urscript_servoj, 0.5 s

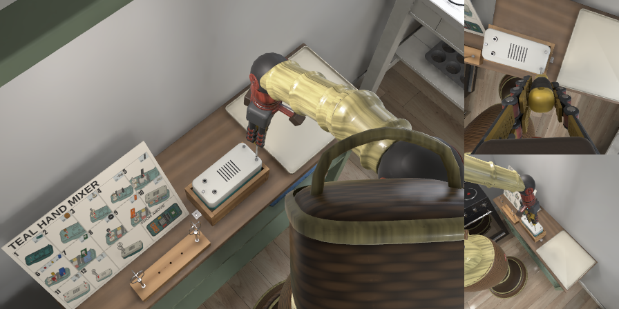R joints -11 -8 29 106 1 50 -30, 480 90 307, 4 2 -100, 65 -76 1, 30. Torso joints 315. Base. Camera -38 339 1439, 39 -13 -91, -33 -94 -1
servoj([-0.1880, -0.1376, 0.5000, 1.8557, 0.0148, 0.8771, -0.5299])
rq_move(196)
set_torso([0.315])
set_base([0.000, 0.000, 0.0000])

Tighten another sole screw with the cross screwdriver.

servoj([-0.1888, -0.1338, 0.5069, 1.8602, 0.0132, 0.8655, -0.5117])
rq_move(214)
